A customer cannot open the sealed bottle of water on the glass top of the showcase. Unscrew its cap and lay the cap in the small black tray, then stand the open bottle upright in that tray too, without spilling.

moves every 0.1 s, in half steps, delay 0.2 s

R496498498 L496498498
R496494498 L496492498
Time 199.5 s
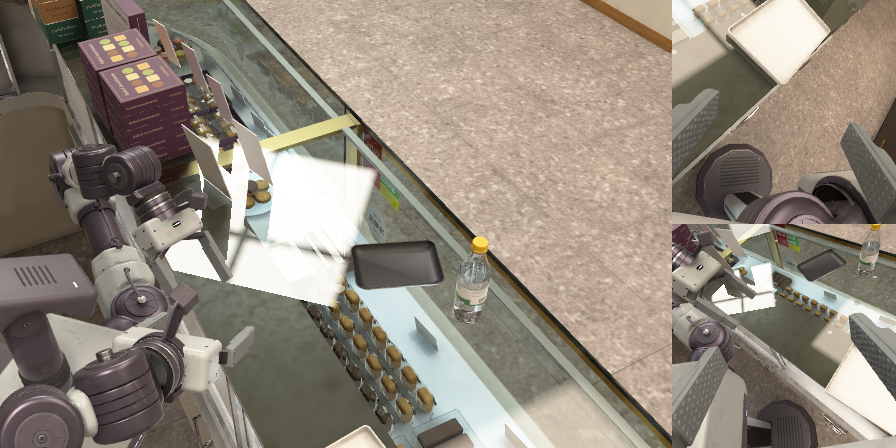C543 R459686399519556581598498478104e422693304 L446733456551568447450472418104e373730533

R496480500e500482500 L496480498e500482500
R496462500e500464500 L496464498e500464500
R496452500e499454502 L496454500e500456500
R496454498e499456502 L496452500e500456500
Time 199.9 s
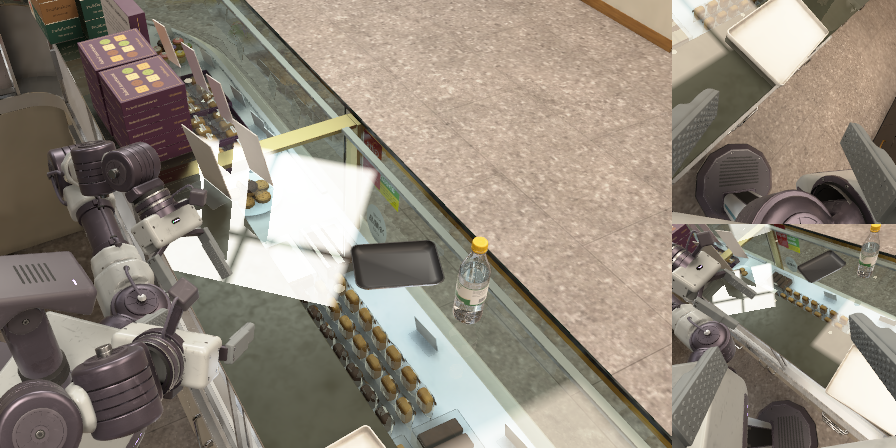C543 R459682399519556581598499478104e422689304 L446729456551568447450472418104e373726533

R496460498e501462498 L498460499e500460500
R496476498e503476495 L498478499e501474503
R496492498
L496498498
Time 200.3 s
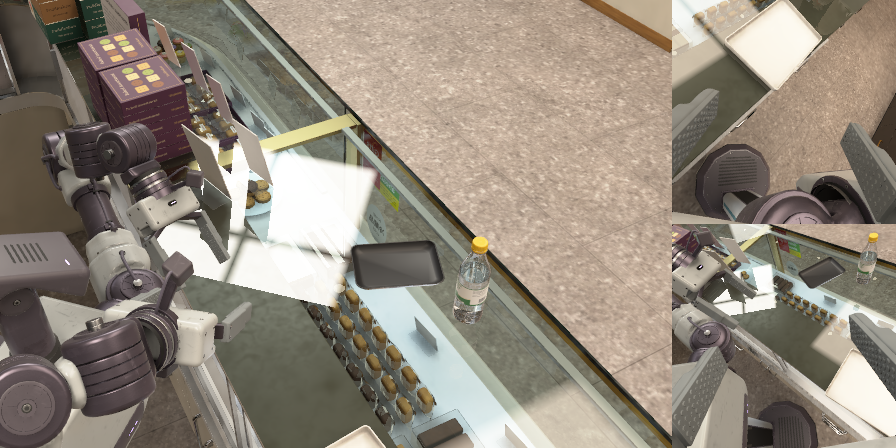C543 R459674399519556581598498478104e422681304 L446721456551568447450472418104e373718533

hold
hold
hold
L519492507491500500500e530506517
L543488517482502500500e552518530
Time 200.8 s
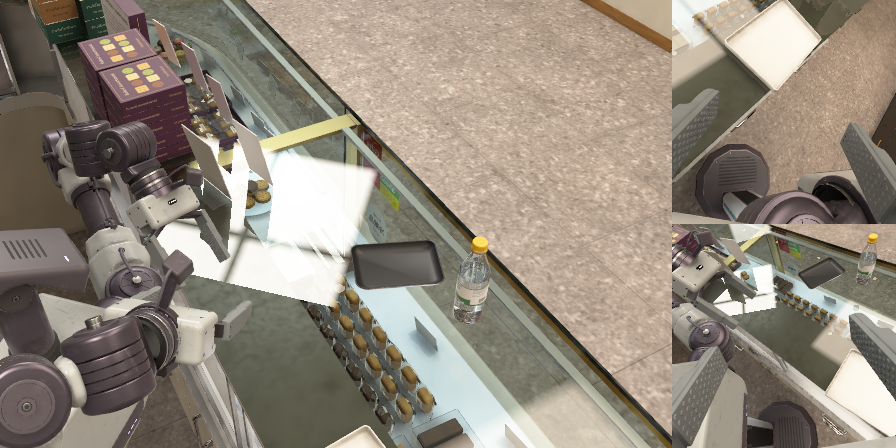C543 R459674399519556581598499478104e422681304 L446721456551568447450472418104e373718533

L567490531473500500500
L583496544471496499500
L590504552474494498500
L590514553477490497500
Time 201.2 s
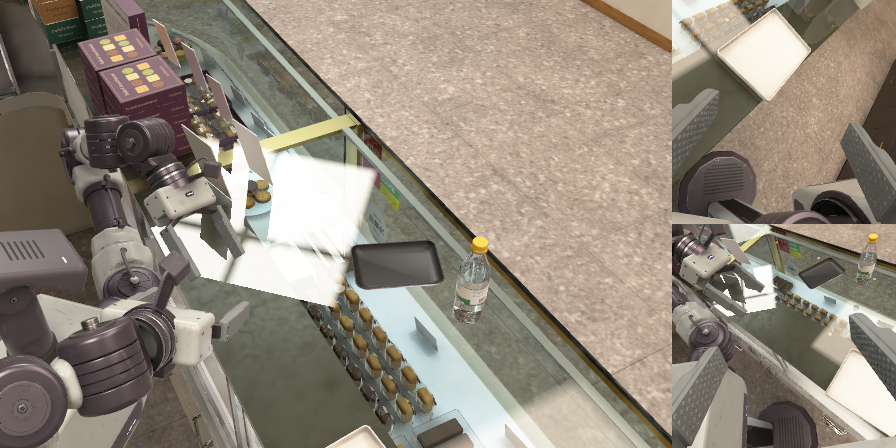C543 R459674399519556581598498478104e422681304 L457719461550559437450460423104e385724540

L583526553479488496500
L581532552483486494500
L580540551487484494500
L579546553492484494500
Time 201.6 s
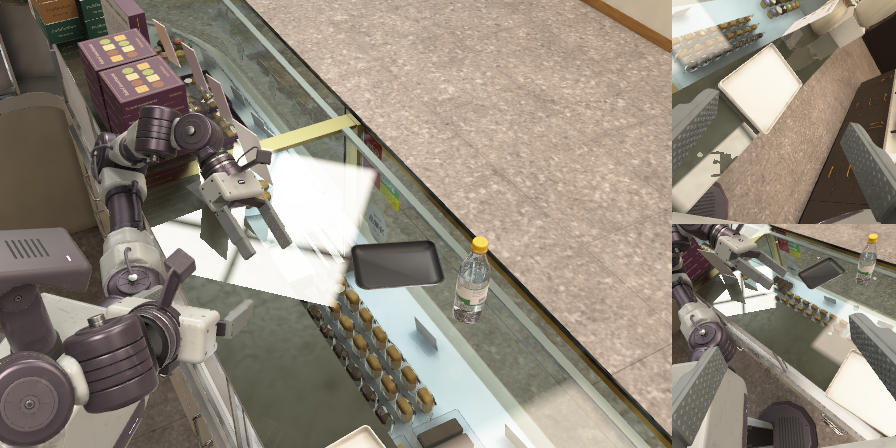C543 R459674399519556581598499478104e422681304 L477723472555547431454448428104e393734544

L581552553495484493500
L581556552497482492500
L579560548502482492500
L578562545505482489500
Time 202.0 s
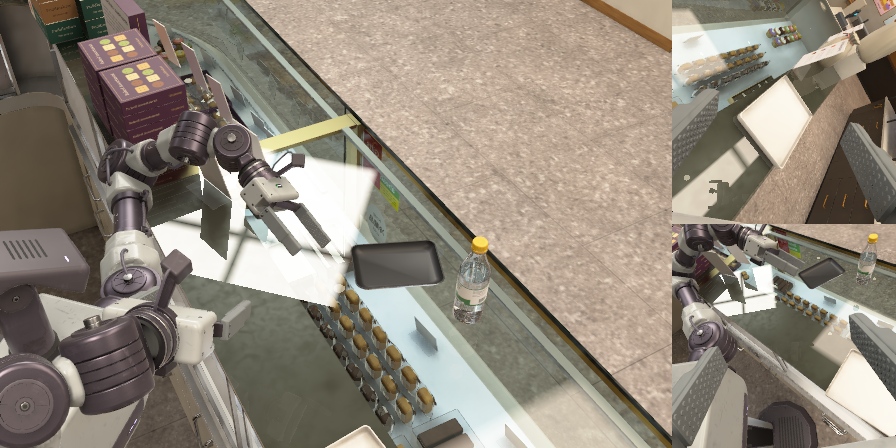C543 R459674399519556581598498478104e422681304 L494734483564540434459445427104e395738545

L577562543510482489500
L578564541512480490500
L579564539514480489500
L581564538517480488500
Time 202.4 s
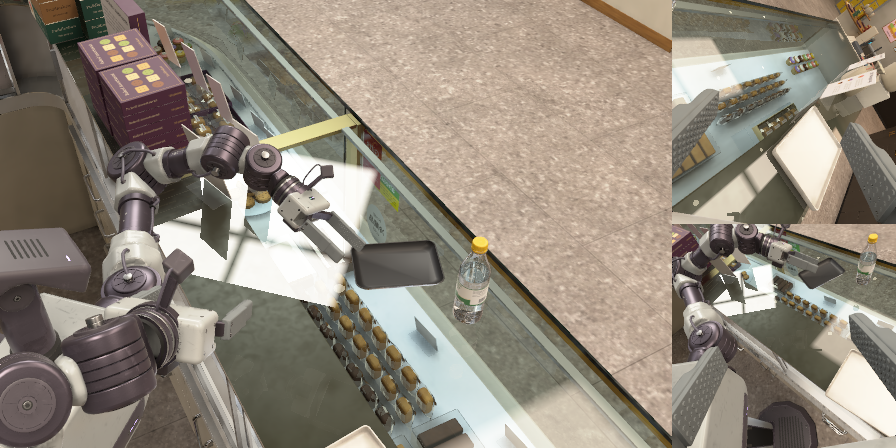C543 R459674399519556581598499478104e422681304 L512747493574538444465451420104e401740546

L582564537521480488500
L582564537526478488500
L580560533530478488500
L575554528532480489500
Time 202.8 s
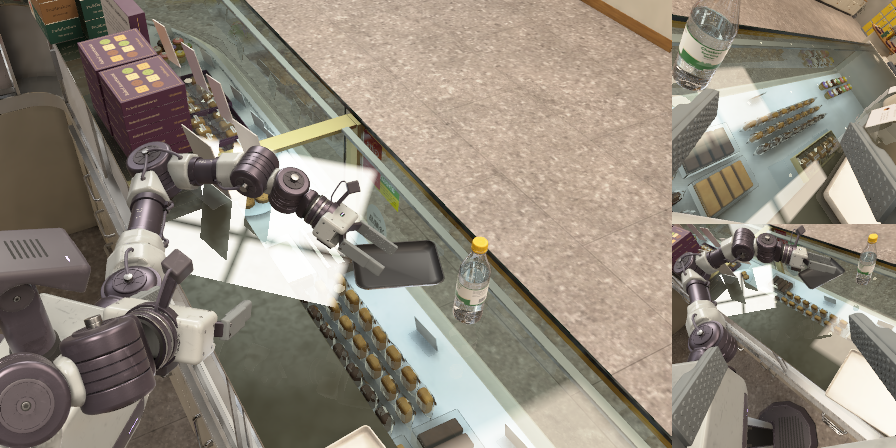C543 R459674399519556581598499478104e422681304 L530762501584538460473465410104e412741547

L568546525531480491500
L558538522530482493500
L543530517527486495500
L530520512520488496500
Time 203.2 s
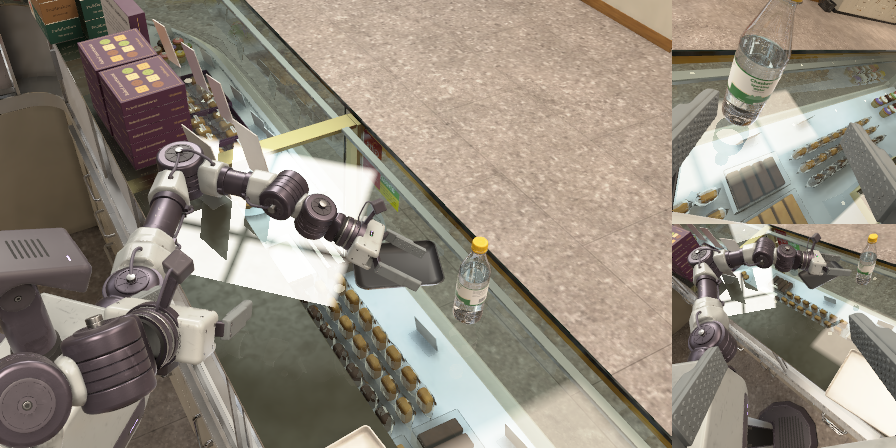C543 R459674399519556581598499478104e422681304 L547773507590538481485488402104e425740546

L514508507513494497500
L501502503
hold
hold
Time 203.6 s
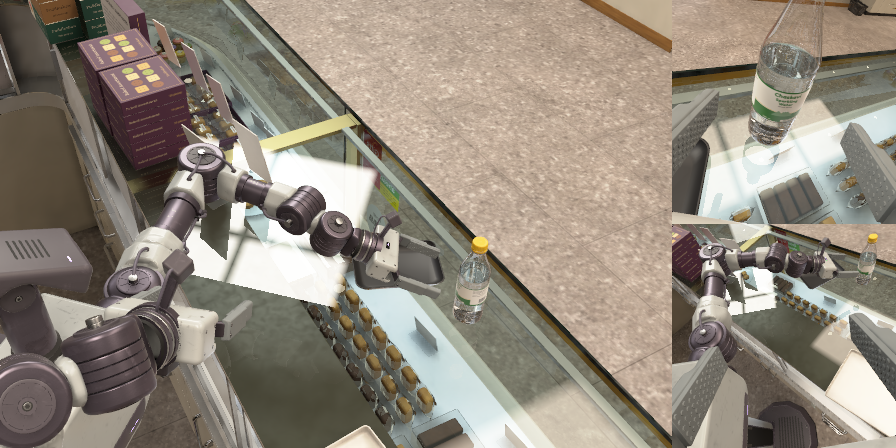C543 R459674399519556581598499478104e422681304 L553777510592538491491500400104e430740545

hold
hold
L497496496
L497494496
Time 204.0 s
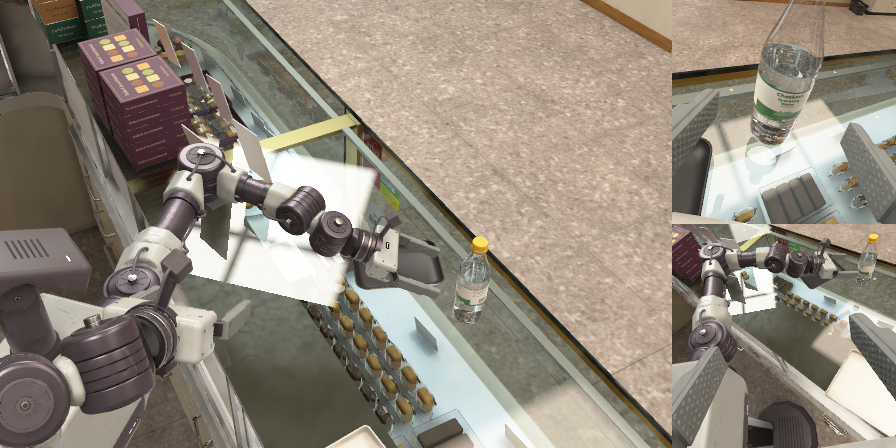C543 R459674399519556581598498478104e422681304 L553777510592538491491500400104e430740545

hold
hold
hold
L508506497500500500480
L524514496
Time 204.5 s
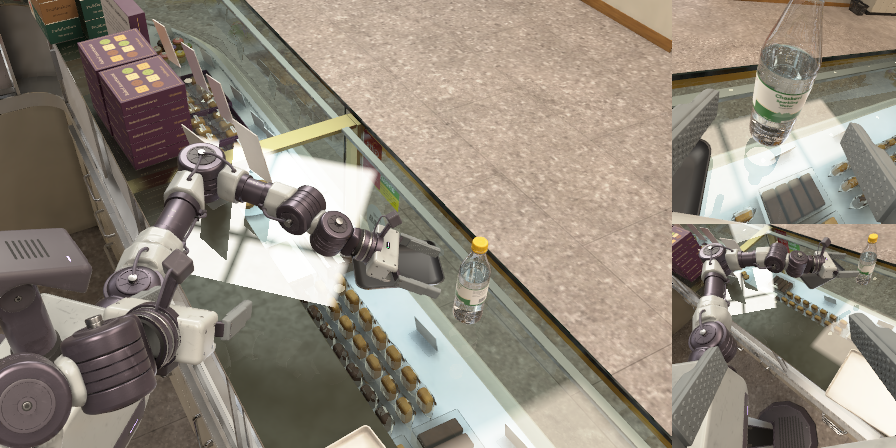C543 R459674399519556581598499478104e422681304 L553777509592538491491500400104e430740545

L540520495
L552524495
L556526495
L555524494498498499500
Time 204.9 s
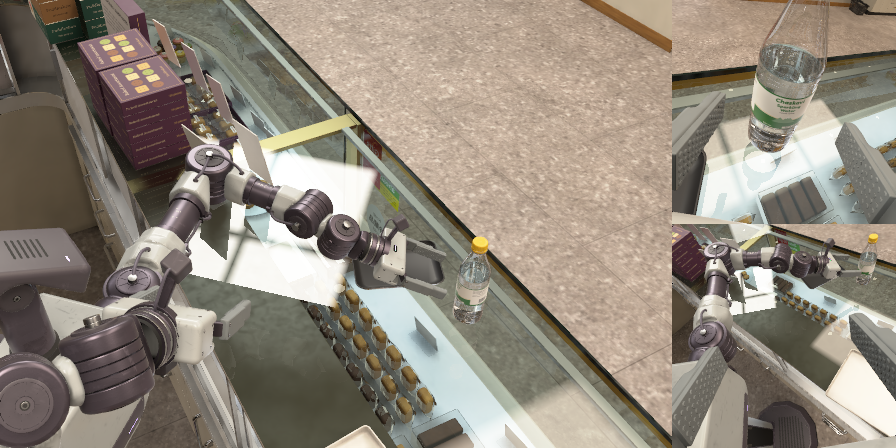C543 R459674399519556581598498478104e422681304 L559780509592538491490500400085e439741543

L549520495
L541516494
L532512494
L522508495
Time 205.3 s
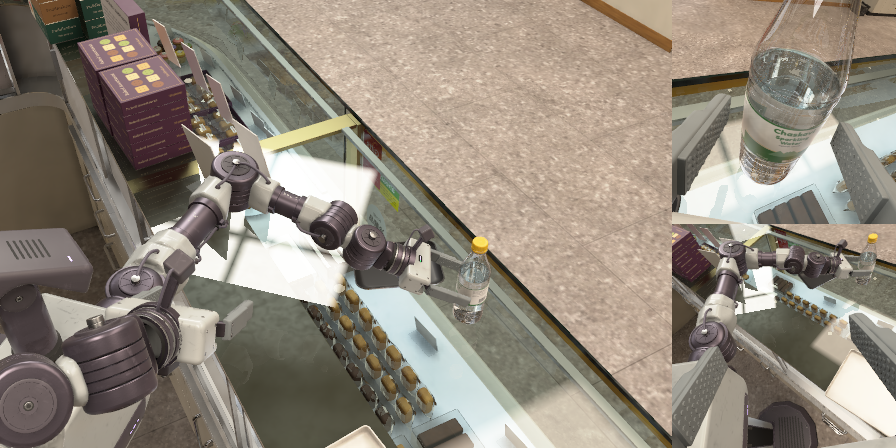C543 R459674399519556581598499478104e422681304 L572786508592538492491499400084e450743539

L510504498
hold
L496496500
hold
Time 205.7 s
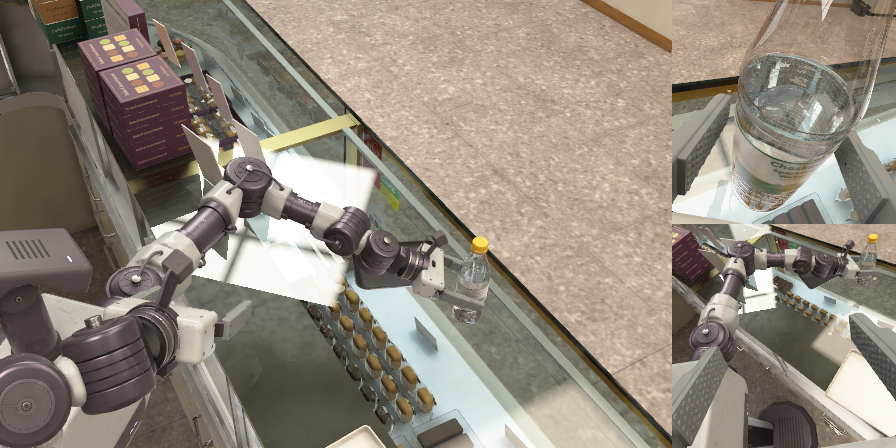C543 R459674399519556581598499478104e422681304 L577788507592538492491500400084e453744538

hold
hold
L496498498500500500474
hold
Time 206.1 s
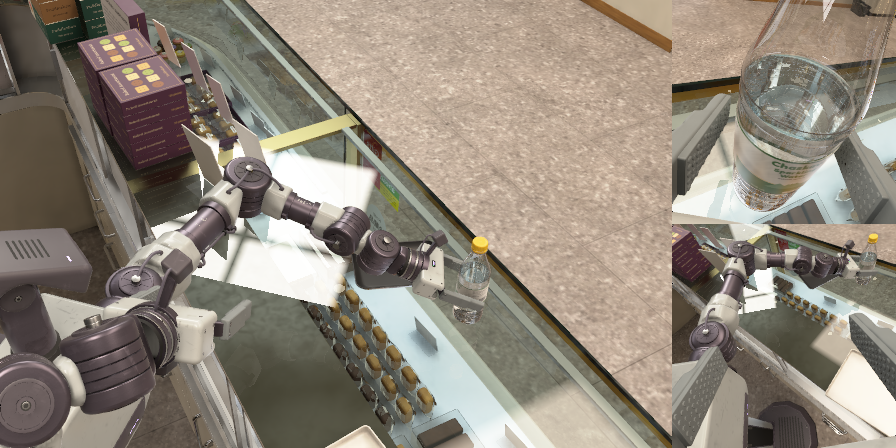C543 R459674399519556581598498478104e422681304 L576788508592538492491500400084e453744538

hold
hold
L496496498
hold
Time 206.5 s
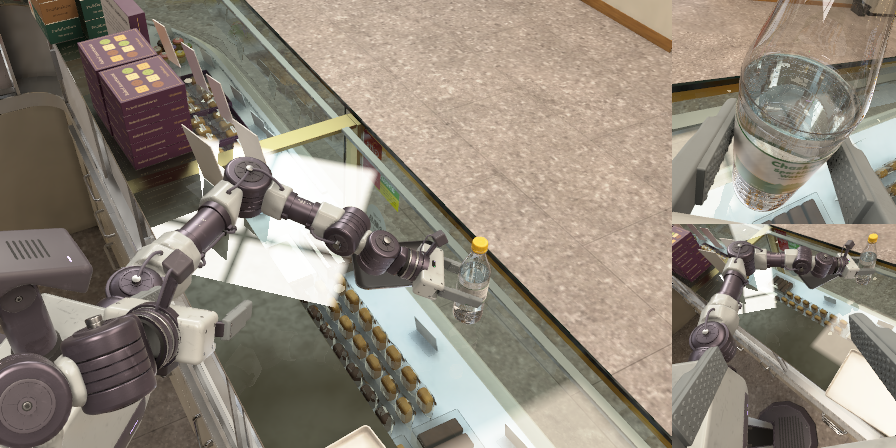C543 R459674399519556581598499478104e422681304 L576788508592538492491499400062e453744538

hold
L496496498501500498496
hold
hold
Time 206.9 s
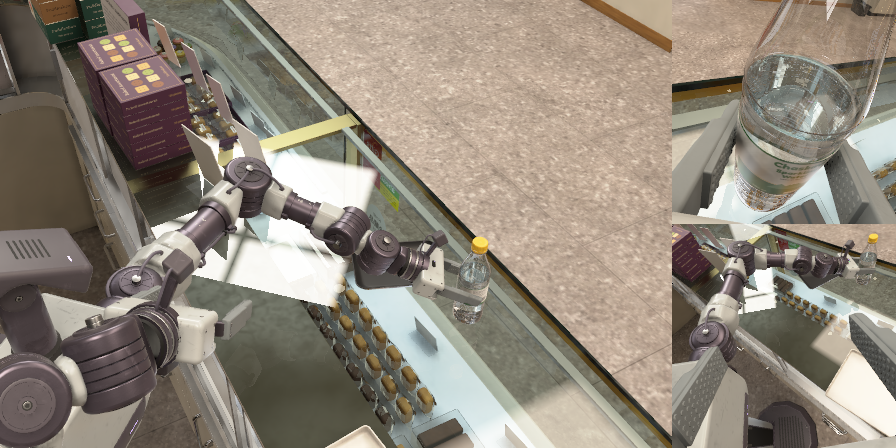C543 R459674399519556581598499478104e422681304 L576788508592538492491500400060e453744538

hold
hold
hold
hold
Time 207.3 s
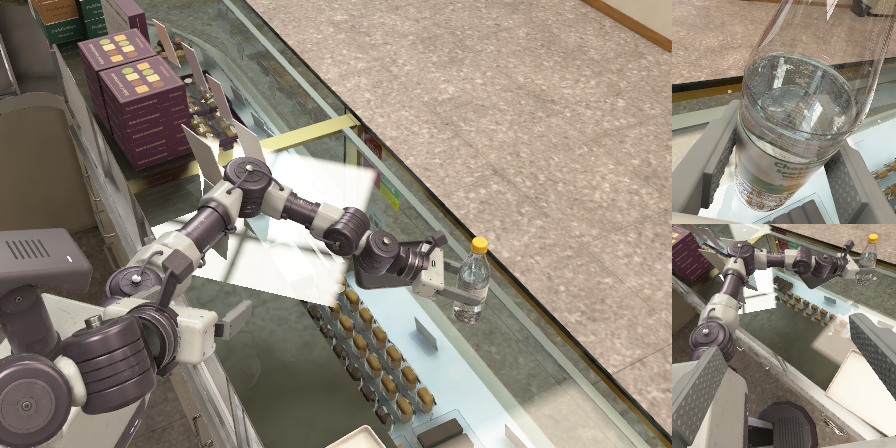C543 R459674399519556581598499478104e422681304 L576788508592538492491500400060e453744538

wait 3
L496482500
L496466500
L496456498500500500500
L496460496
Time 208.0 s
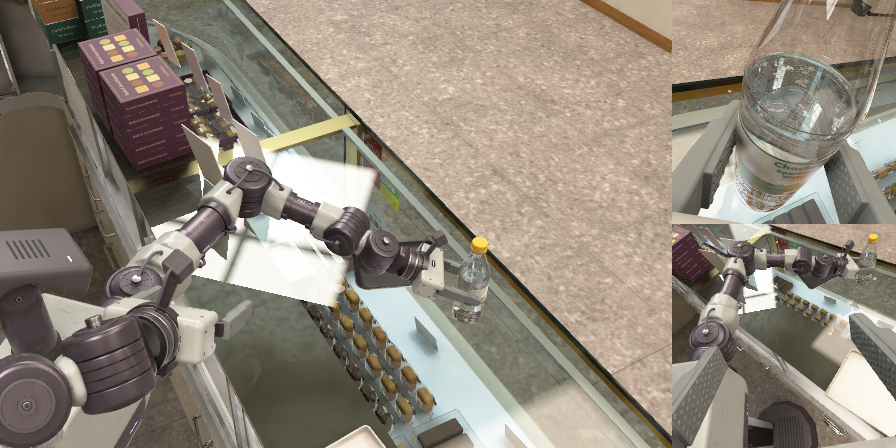C543 R459674399519556581598499478104e422681304 L576787508592538492491500400060e452743538

L496472496
hold
hold
hold
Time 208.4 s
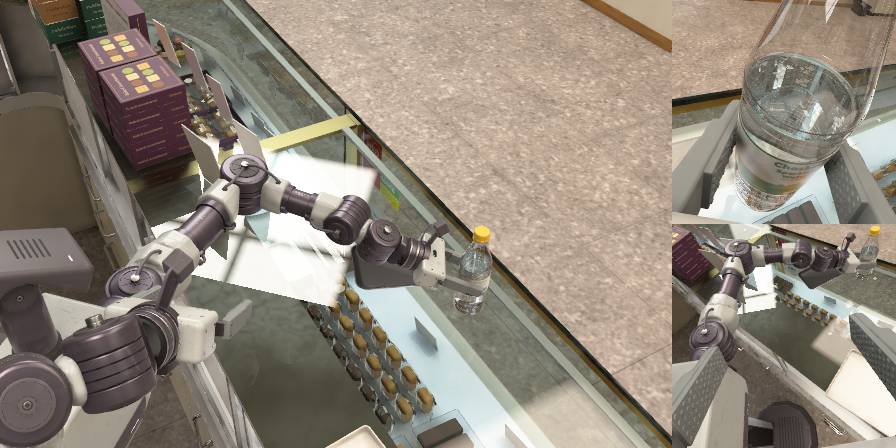C543 R459674399519556581598499478104e422681303 L576781508592539492491500400060e452742538

L496494498
hold
L484492492501502498500
L462494481501506498500
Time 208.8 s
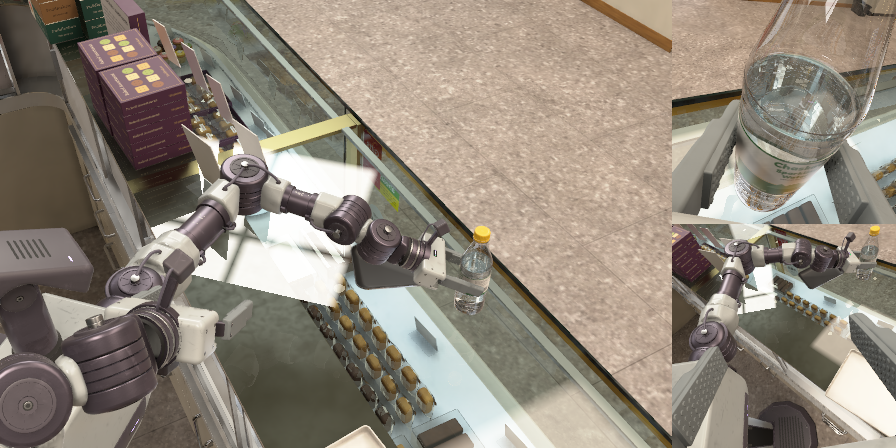C543 R459674399519556581598499478104e422681304 L576781508592539492491500400060e452742538

L439494470499512497500
L419494460498520499500
L410496453500526500500
Re504498502 L404496450500528500500e435500519
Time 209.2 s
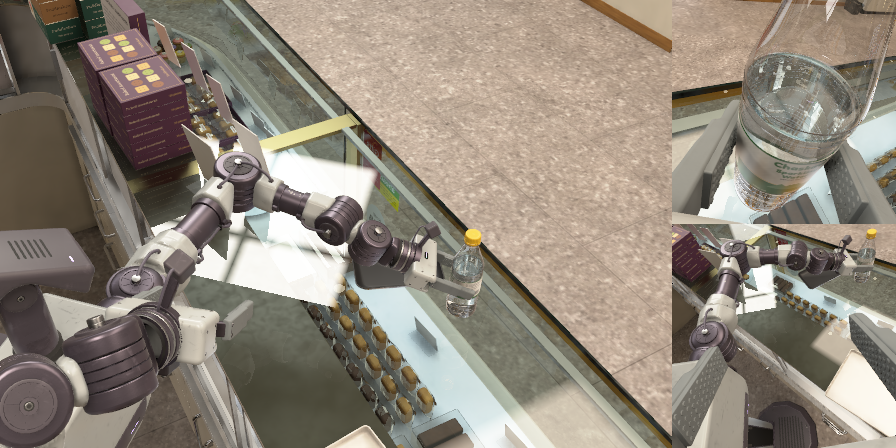C543 R459674399519556581598499478104e422681303 L568781503592538486485500401060e443741542

L402496449500528500500
L405494448500526500500
L402498449500524500500
L402496449500524500500
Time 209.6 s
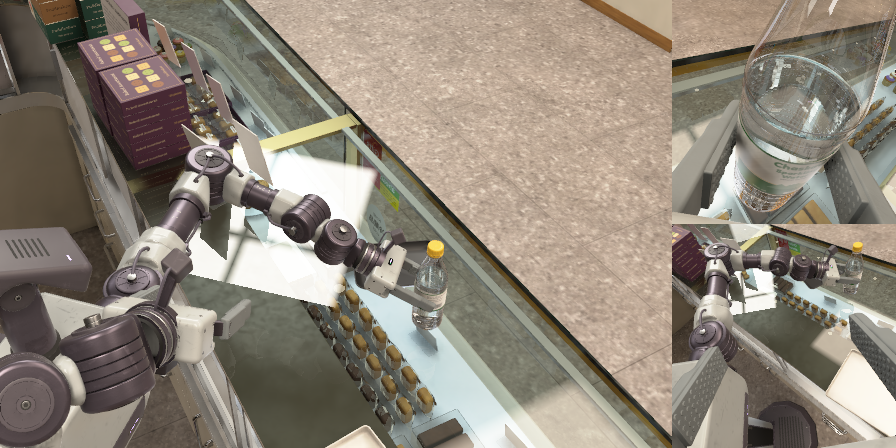C543 R459674399519556581598499478104e422681303 L548780493587538468466500406060e428741545

L407498454500522500500
L416496458500518500500e450500502
L428498464500514500500e457504501
L446496473498512499500
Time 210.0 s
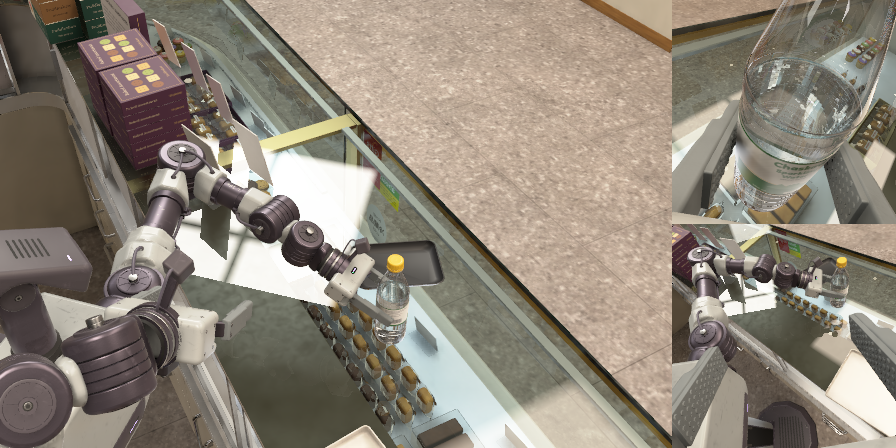C543 R459674399519556581598499478104e422681303 L528781484581538455451500413060e415740547

L466498483
L484498492
hold
L496496498
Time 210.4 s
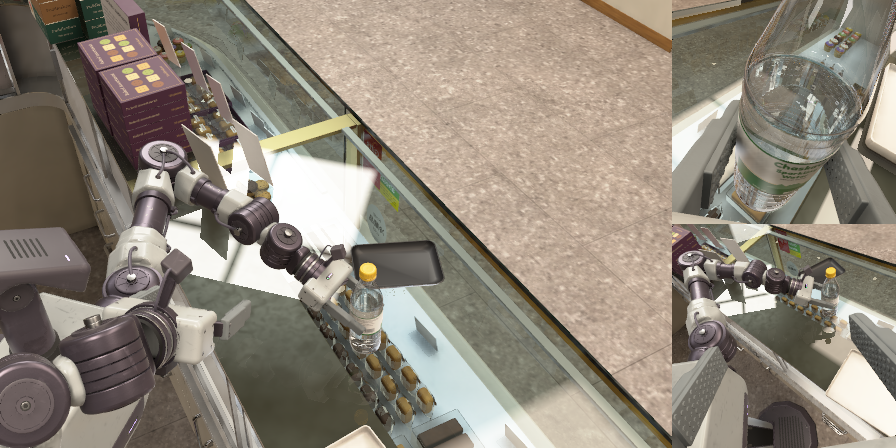C543 R459674399519556581598499478104e422681303 L519781479578538450446499416060e410740546

hold
L495498497
L495502497
L496506498
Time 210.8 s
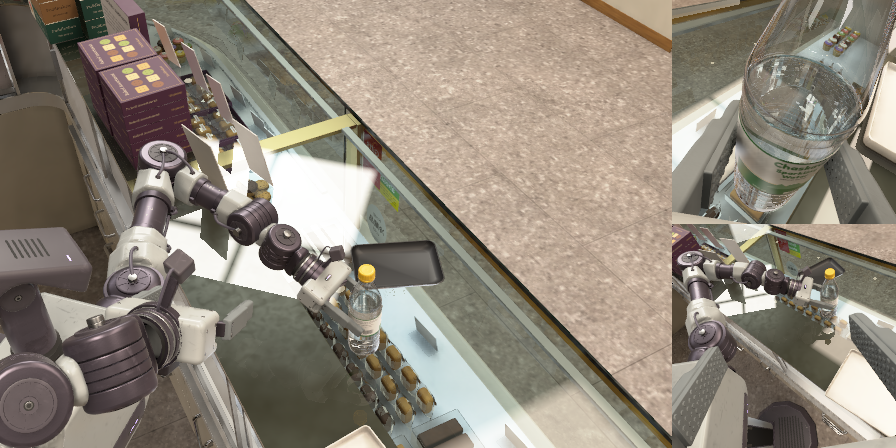C543 R459674399519556581598499478104e422681303 L519781479578538450446499416060e409740546

L498506499
L496506498
L496506498
L496506498
